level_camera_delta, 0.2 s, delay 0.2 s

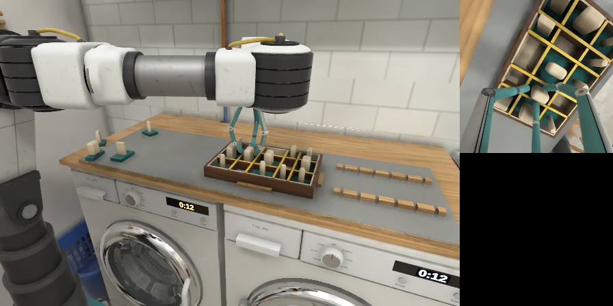R 58 360 785, -2 100 -3, -38 -3 -92, 36, tips 0 -23 199, 22 12 199, -22 12 199. Base. Camera 427, -1 43 90, 100 2 0

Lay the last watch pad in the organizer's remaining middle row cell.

R499481500500500500503t500497500i501501500m500501500
